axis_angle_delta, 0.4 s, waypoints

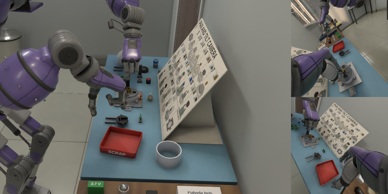R 535 -246 153, 0 0 -100, 82 57 -1, 46, tips 15 5 124, 15 88 125, 7 44 74, -10 40 66. L 521 55 86, 1 -5 -100, -24 97 -5, 0, tips 15 -41 124, 16 -54 125, 6 -45 63, -10 -43 56. Base. Camera 721 -887 633, -11 83 -55, 98 17 6

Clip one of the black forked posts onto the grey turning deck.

right position: 0.1 0.0 -0.1; rotation: 0.07 1.00 -0.03 0.1; thumb: 0.0 0.0 0.0; index: 0.0 0.0 0.0; middle: 0.0 0.0 -0.1; ring: 0.0 0.0 0.0
left position: -0.1 0.2 0.0; rotation: 0.64 0.76 -0.10 0.8; thumb: 0.0 0.1 0.0; index: 0.0 0.0 -0.1; middle: 0.0 0.0 0.0; ring: 0.0 0.0 0.1
base: 0.0 0.0 0.0
